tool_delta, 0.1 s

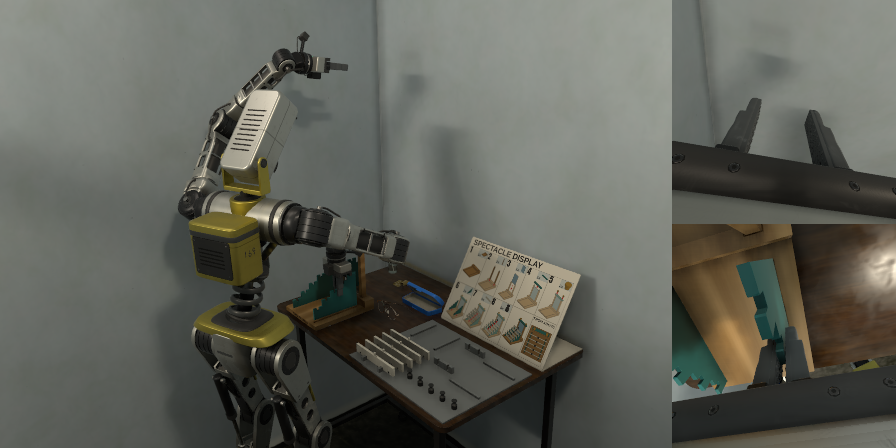R -43 916 1879, 1 100 0, 56 0 -83, 5. L 1 169 2029, 82 17 55, 55 0 -83, 48. Base. Camera 1018, -2 33 94, 100 6 0

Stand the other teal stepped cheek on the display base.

R500500502501501499495 L500500500 B500500500
